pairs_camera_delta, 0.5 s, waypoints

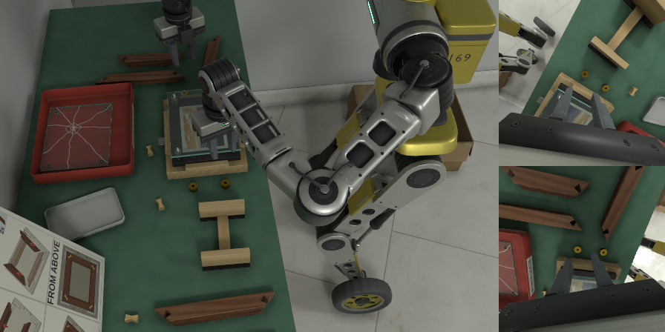R -166 -274 1297, 0 61 79, 88 -38 30, 34. L -57 -37 1116, 0 60 80, -88 38 -29, 34. Base. Camera 1834, 0 -61 -80

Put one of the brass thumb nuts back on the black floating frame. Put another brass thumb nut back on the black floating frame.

R: position x=+0 y=+0 z=+0 rotation rx=+0.1 ry=+0.0 rz=+0.0 | L: position x=+0 y=+0 z=+0 rotation rx=+0.1 ry=+0.0 rz=+0.0 | base forward=+5 left=+0 turn_left=+1.8
